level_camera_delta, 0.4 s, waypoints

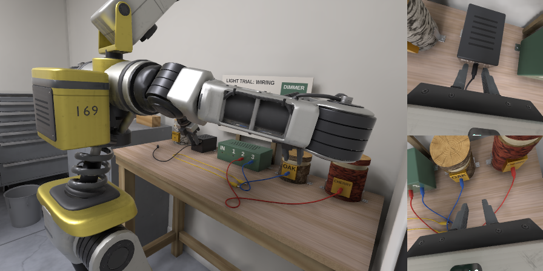R 311 218 702, 33 86 39, 76 0 -65, 32. L -29 291 1131, 37 83 42, 74 0 -67, 32. Base. Camera 352, 2 22 97, 100 -7 0

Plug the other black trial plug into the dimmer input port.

R500500500 L442466504500470500500 B500500500
